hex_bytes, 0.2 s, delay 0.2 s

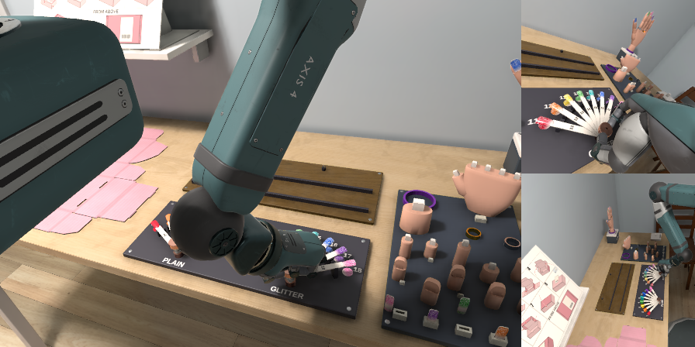R 8 446 364, -9 98 20, 95 3 30, 7, tips 23 31 107, 19 61 107, 7 45 62. Base. Camera 1273, -5 56 83, 100 9 0

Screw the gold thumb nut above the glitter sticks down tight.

800800800800800800FFF80E8187E98007F97F4800800800800800800
